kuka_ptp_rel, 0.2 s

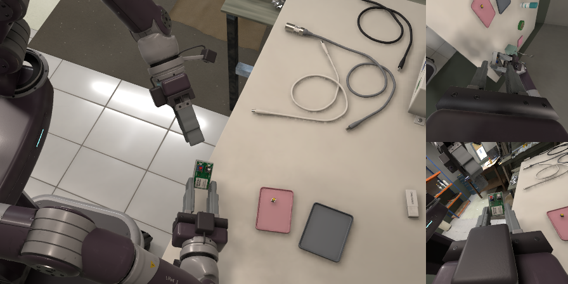R joints -3 68 4 70 -105 -91 55, 506 50 144, -26 95 -14, 93 21 -31, 34. L joints 13 24 -1 131 93 44 123, 472 126 203, 50 -60 -63, 39 -50 77, 40. Torso joints 714. Camera 686 -344 1123, -17 45 -88, 96 27 -5

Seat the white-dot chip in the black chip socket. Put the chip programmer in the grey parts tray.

R: PTP_REL {A1 -0.27, A2 -4.57, A3 0.54, A4 3.89, A5 -0.67, A6 7.56, A7 2.18}
R: GRIP(24.2)
L: PTP_REL {A1 3.04, A2 -4.44, A3 -1.31, A4 2.71, A5 -5.74, A6 1.45, A7 4.31}
